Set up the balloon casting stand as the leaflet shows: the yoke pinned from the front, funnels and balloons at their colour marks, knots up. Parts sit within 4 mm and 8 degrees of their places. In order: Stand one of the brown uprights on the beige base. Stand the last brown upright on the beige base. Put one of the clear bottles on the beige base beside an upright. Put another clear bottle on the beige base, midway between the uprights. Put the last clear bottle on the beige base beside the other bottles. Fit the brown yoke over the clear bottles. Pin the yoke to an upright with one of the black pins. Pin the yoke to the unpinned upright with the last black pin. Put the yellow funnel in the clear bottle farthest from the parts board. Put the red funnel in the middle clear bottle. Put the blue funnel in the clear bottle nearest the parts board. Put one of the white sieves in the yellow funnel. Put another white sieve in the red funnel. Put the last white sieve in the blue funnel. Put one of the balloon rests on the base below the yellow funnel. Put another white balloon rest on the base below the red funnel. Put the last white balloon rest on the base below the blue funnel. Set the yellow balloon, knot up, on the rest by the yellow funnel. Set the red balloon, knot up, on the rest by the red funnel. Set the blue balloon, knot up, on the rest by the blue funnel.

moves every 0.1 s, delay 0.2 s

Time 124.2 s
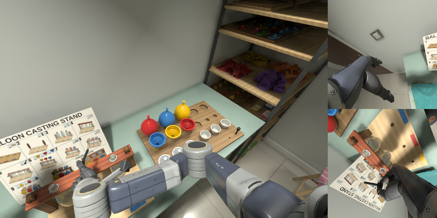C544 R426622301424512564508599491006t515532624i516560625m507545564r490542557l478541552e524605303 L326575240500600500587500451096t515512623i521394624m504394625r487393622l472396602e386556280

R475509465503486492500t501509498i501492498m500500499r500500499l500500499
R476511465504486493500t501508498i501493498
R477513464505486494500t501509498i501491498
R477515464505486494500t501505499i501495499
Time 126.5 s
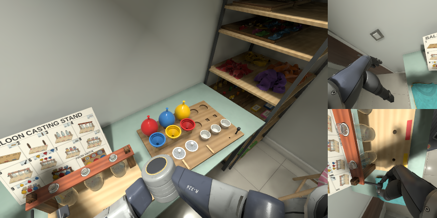C544 R400644264406524525529594518005t515532624i515560626m506544566r490542559l478540554e500600287 L327575241501600500587500451096t515512623i521394624m504394625r487393622l472396602e386556280

R495501510
R495501508
R496500507
R497500506
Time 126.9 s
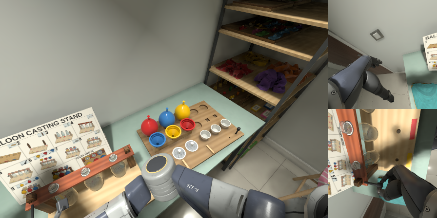C544 R397645269406524525529594517005t515532624i515560626m506544566r490542559l478540554e499599288 L327575241501600500587500451096t515512623i521394624m504394625r487393622l472396602e386556280

R498499505
R499499503
hold
hold
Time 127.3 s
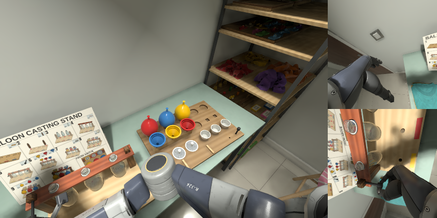C544 R395645271406524525529594517005t515532624i515560626m506544566r490542559l478540554e499599288 L327575241501600500587500451096t515512623i521394624m504394625r487393622l472396602e386556280

hold
hold
R499499503
R496499507
R495499509
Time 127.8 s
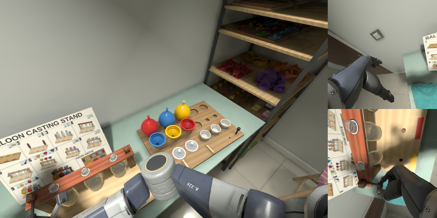C544 R394645272406525525529594517005t515532624i515560626m506544566r490542559l478540554e499599288 L327575241501600500587500451096t515512623i521394624m504394625r487393622l472396602e386556280

R495499508
R496499508
R496499507
hold
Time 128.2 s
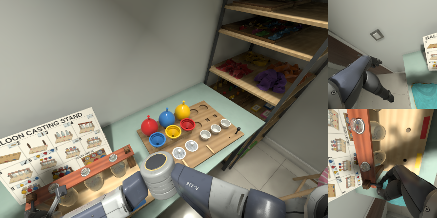C544 R392645276406525525529594517005t515532624i515560626m506544566r490542559l478540554e499598288 L327575241501600500587500451096t515512623i521394624m504394625r487393622l472396602e386556280

hold
hold
hold
R501500500
hold
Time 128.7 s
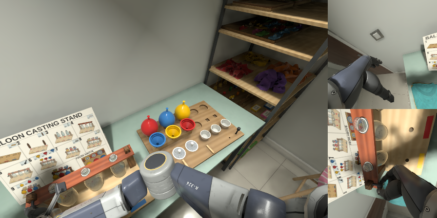C544 R391645277406524525529594517005t515532624i515560626m506544566r490542559l478540554e498598289 L327575241501600500587500451096t515512623i521394624m504394625r487393622l472396602e386556280

hold
hold
Rt500502499i501497499
Rt499500500i500499500
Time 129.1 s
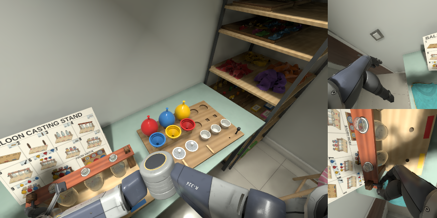C544 R391645278406524525529594517005t515532624i515560626m506544566r490542559l478540554e498598288 L327575241501600500587500451096t515512623i521394624m504394625r487393622l472396602e386556280

Rt500499500i500502500
Rt500497500i499503500
Rt500496500i499504500
Rt500494500i499508500m500500502r500500502l500500501
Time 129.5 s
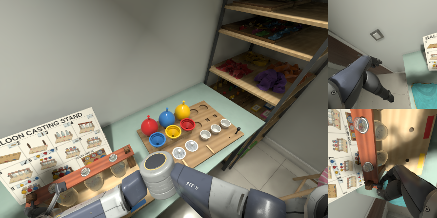C544 R391645278406524525529594517008t515530624i516562626m506544566r490542559l478540554e498598288 L327575241501600500587500451096t515512623i521394624m504394625r487393622l472396602e386556280

Rt500496500m500499503r500498503l500500503
Ri500504500m500498504r500498503
Rm500499504r500499503l500500503
Rm500500502
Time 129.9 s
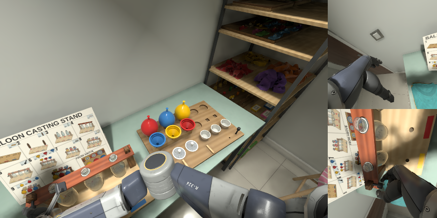C544 R391645278406524525529594517016t515525624i515570626m506543569r490540562l478540556e498598288 L327575241501600500587500451096t515512623i521394624m504394625r487393622l472396602e386556280

Rm500500502r500500502
Rm500501502r500500502l500500501
R501498499
R501497499l501499501
R505497496m500501502l501499501
R512497491
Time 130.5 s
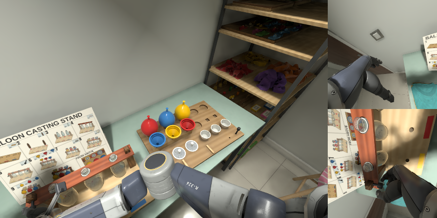C544 R391644278406524525529594517017t515524624i515570626m506543573r490540566l478540559e498597289 L327575241501600500587500451096t515512623i521394624m504394625r487393622l472396602e386556280

R515495489
R513490492
R508490494
hold
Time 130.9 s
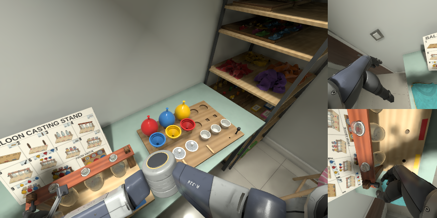C544 R395643274406525524529594517017t515524624i515570626m506543574r490540566l479539559e501598291 L327575241501600500587500451096t515512623i521394624m504394625r487393622l472396602e386556280

hold
hold
hold
Rt500499500i500501500
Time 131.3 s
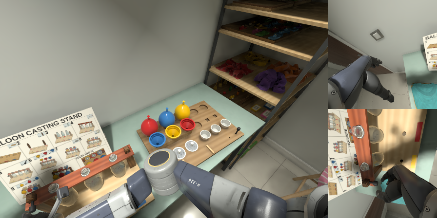C544 R396641273406525525529594517017t515524624i515570626m506543574r490540566l479539559e501598291 L327575241501600500587500451096t515512623i521394624m504394625r487393622l472396602e386556280

Rt500491501i501510501m499501509
Rt500479502i503522502m498514535
Rt500471500i506529499m498537546
Rt500473497i504522497m499557536
Ri506513497m502542515
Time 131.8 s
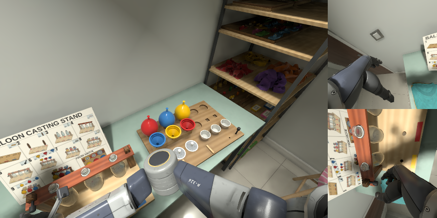C544 R396641274406524525529594517044t515509626i517588628m505549600r490540566l479539559e501598291 L327575241501600500587500451096t515512623i521394624m504394625r487393622l472396602e386556280

Rm502524502
Rm502511499
hold
Rm500503500
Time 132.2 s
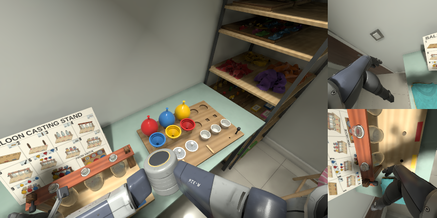C544 R396641274406524525529594517096t515488623i524606624m506601625r490540566l479539559e501598291 L327575241501600500587500451096t515512623i521394624m504394625r487393622l472396602e386556280

hold
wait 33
R507493503499503500500t500508501i500494501m500496500
R514487508497506500500t500517501i500485501m500488500
R521481512495508501500t500516501i500486501m500488500
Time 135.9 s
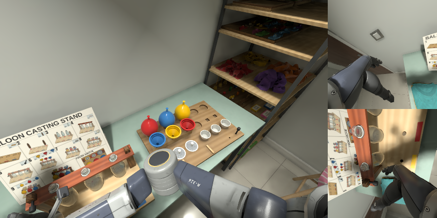C544 R396641274406525525529594517096t515488623i524606624m506606625r490540566l479539559e501598291 L327575241501600500587500451096t515512623i521394624m504394625r487393622l472396602e386556280

R526477515494511502500t500514500i500488500m500488500
R528475516494513502500t500514500i500488500m500488500
R528474517494514502500t500514500i500489500m500488500
R529474517493515502500t500513500i500488500m500488500
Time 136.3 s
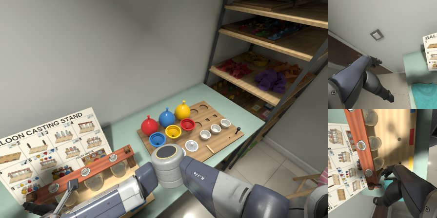C544 R406632280410526536529595505066t515508624i524588626m506591625r490540566l479539559e507599297 L327575241501600500587500451096t515512623i521394624m504394625r487393622l472396602e386556280

R528474517493515501500i500489500m500488500
R528475517494515501500t500501500i500494500m500490500
R528476517494516501500t500501500i500496500m500495500
R527478517494516501500m500500499
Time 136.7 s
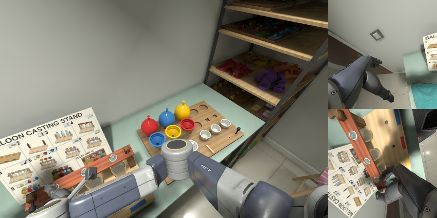C544 R418621288419529552527596489037t515522624i524572626m506575625r490540566l479539559e512599302 L326575240501600500587500451096t515512623i521394624m504394625r487393622l472396602e386556280

R526480516495516500500t501506499i499495499m500499499r500501499l500500499
R526481516495516500500t501500500i500499500m500499500r500501500l500500501
R526481516495515500500t501503499i500498499m500497500r500500499l500500499
R526483516495515500500t500499500i500501500m500501500r500500501l500500501
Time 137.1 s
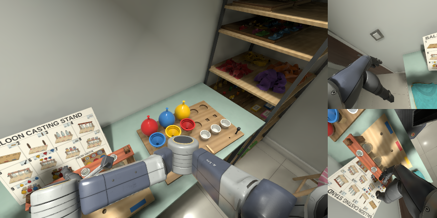C544 R430612296433533567522594475030t515525624i524568625m506572624r490540565l479539559e515598304 L326575240501600500587500451096t515512623i521394624m504394625r487393622l472396602e386556280

R526484516495516500500i500502500m500500501
R526486515495516500500t499498501e505493507
R526487516495516500500e508486513
R526488516496516501500e511481516
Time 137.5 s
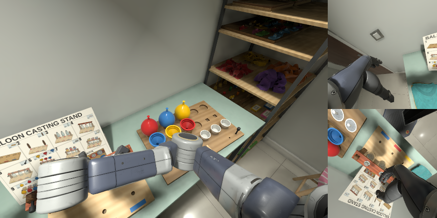C544 R442605304450539577514592463031t515524624i524569625m506571625r490540566l479539560e518596307 L326575240501600500587500451096t515512623i521394624m504394625r487393622l472396602e386556280

R526490516496516500500e513479517
R526492516496516500500e514479516
R526493516496516501500e518480516
R526494515496516501500e520480515
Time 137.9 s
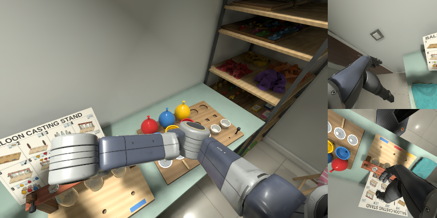C544 R454601312469544584504589454033t515523624i524570625m506571626r490540566l479539560e524588314 L326575240501600500587500451096t515512623i521394624m504394625r487393622l472396602e386556280

R526494515495517501500e519479513
R526496516495517501500e521480512
R526497516496516501500e524481511
R526498516497516502500e524478509
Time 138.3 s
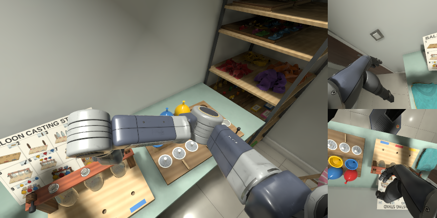C544 R466599319490550586490586449033t515523624i524570625m506571626r490540566l479539560e533579320 L326575240501600500587500451096t515512623i521394624m504394625r487393622l472396602e386556280

R526498515497516502500e526478508
R526499515496516502500e526479506
R525499515496517503500e528479505
R525500516497517503500e527479503
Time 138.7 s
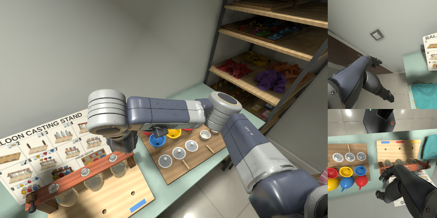C544 R478598326510554583476583449033t515523624i524570625m506571626r490540566l479539560e544570323 L326575240501600500587500451096t515512623i521394624m504394625r487393622l472396602e386556279

R526500516497517503500e528478501
R526500515497517503500e528478499 Le501498501
R526501515497516504500e526479497
R526501515498516504500e525489496
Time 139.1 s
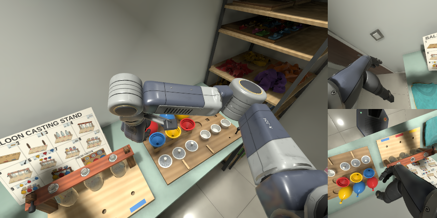C544 R489599333528559576459579454033t515523624i524570625m506571626r490540566l479539560e557560324 L326575240501600500587500451096t515512623i521394624m504394625r487393622l472396602e386556279

R526501515498517504500e524500497
R527502515498517504500e524505496 Le499502499
R527501516498517505500
R527503515499516505500
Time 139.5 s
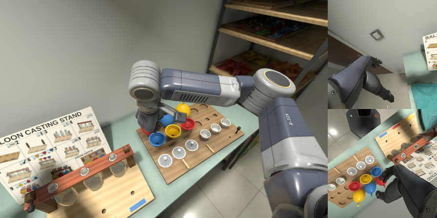C544 R501600340543564564444574463033t515523624i524570625m506571626r490540566l479539560e568558322 L326575240500600500587500451096t515512623i521394624m504394625r487393622l472396602e386556279

R526501515499516505500
R527502514499517505500
R528502514500517506500
R528502515500517506500
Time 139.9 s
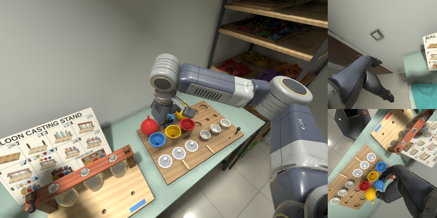C544 R512601346552569550431569478033t515523624i524570625m506571626r490540566l479539560e578561319 L326575240501600500587500451096t515512623i521394624m504394625r487393622l472396602e385556279

R528503515500517506500
R528503514501516506500e521504489
R528504514501516506500
R529504513501517507500
